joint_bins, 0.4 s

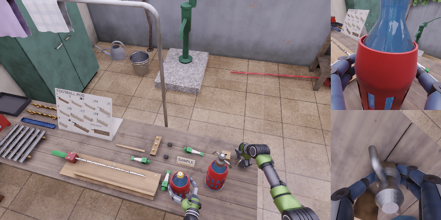R joints 6 39 47 14 -49 159, 755 -267 24, 0 0 -100, -98 -18 0, 35, tips 0 -25 144, 12 28 146, -12 27 146. L joints -9 -5 100 59 -24 37, 658 134 150, 97 18 -17, 19 -98 0, 94, tips 0 55 145, 12 -56 146, -12 -56 146. Torso joints 630. Base. Camera 258 242 1217, 64 -10 -76, -22 -97 -5

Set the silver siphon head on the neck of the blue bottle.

124 126 174 131 94 124 41 128 131 126 128 125 126 128 126 127 128 128 128 128 128 128 160 128 128 128 128 128 128 128 128 128 128 128 128 128
